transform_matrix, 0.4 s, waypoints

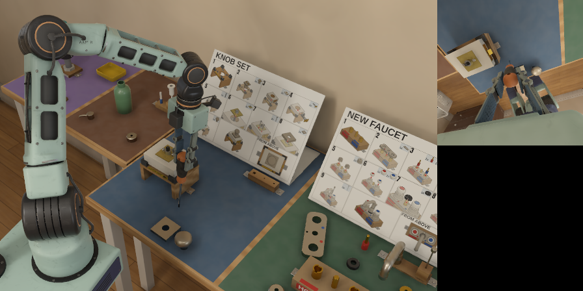R 426 -98 994, -13 5 -99, -35 -94 0, 31. Base. Camera -475 -615 1963, 68 31 -66, 42 -91 1
matrix: 0.928 -0.351 -0.126 0.426 -0.347 -0.936 0.051 -0.098 -0.135 -0.004 -0.991 0.994; gripper: 0.031
base: 0.000 0.000 0.000

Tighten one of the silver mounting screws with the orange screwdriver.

matrix: 0.954 -0.282 -0.102 0.441 -0.279 -0.960 0.038 -0.084 -0.109 -0.008 -0.994 1.074; gripper: 0.000
